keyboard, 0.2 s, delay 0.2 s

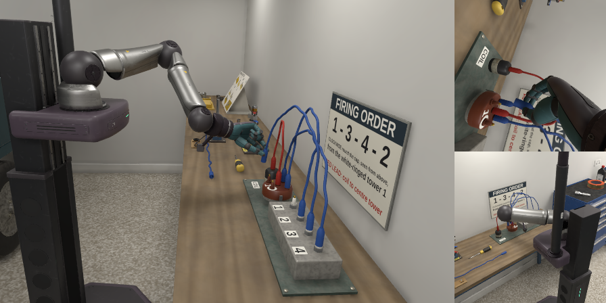R 135 355 1067, 81 50 -30, 39 -7 92, 9, tips 16 33 124, 24 57 125, 7 57 126, -10 43 56, -22 42 51. Base. Camera 1329, 1 32 95, 100 -5 0

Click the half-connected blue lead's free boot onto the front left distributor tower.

> d4 f11 s2 k1 l1 x9
